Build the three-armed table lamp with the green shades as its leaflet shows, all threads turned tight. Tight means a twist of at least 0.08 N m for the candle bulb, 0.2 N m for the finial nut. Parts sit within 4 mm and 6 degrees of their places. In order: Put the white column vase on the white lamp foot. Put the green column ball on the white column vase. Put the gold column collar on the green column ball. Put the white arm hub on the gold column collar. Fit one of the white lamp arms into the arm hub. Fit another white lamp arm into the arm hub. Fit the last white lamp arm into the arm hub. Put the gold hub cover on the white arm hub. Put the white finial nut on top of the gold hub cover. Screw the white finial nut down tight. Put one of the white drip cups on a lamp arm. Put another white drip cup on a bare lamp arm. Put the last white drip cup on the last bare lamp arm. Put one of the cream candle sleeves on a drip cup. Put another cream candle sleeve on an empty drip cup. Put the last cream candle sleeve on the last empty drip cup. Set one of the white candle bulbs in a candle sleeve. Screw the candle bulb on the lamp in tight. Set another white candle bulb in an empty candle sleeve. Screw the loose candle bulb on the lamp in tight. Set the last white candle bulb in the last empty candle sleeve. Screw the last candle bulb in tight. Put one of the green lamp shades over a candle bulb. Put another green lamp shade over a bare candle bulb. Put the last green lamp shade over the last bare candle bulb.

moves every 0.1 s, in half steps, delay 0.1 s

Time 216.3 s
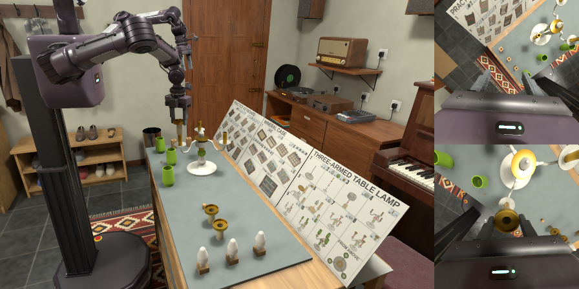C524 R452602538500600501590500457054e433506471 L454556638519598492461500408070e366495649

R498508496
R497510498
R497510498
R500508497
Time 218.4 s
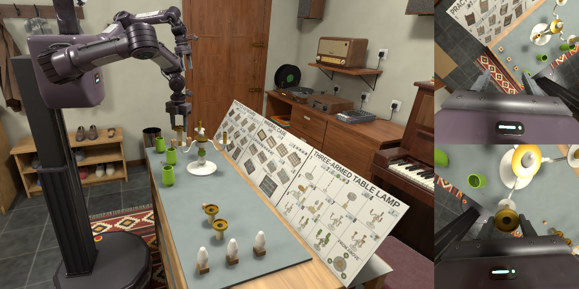C524 R452612538499600500590501457054e435512473 L454556638519598492461500408070e366495649

R497528498501500498514
R497514498
hold
hold
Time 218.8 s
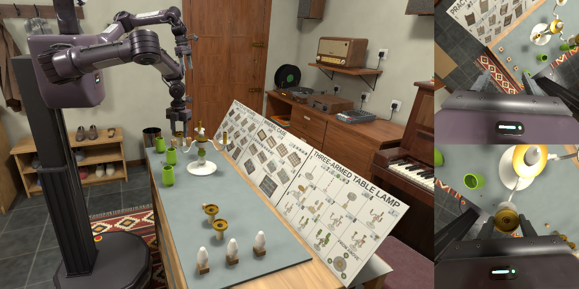C524 R452617538500600500590500457059e436515473 L454556638519598492460500408070e366495649

hold
hold
hold
hold
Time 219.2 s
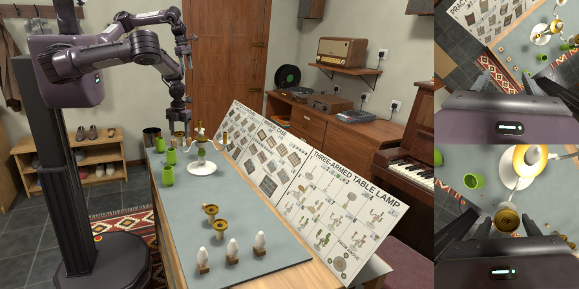C524 R452617538500600500590500457068e436515473 L454556638519598492461500408070e366495649

R498478496e495480504
R501458493500500500508
R506456477
R513466454503500500500
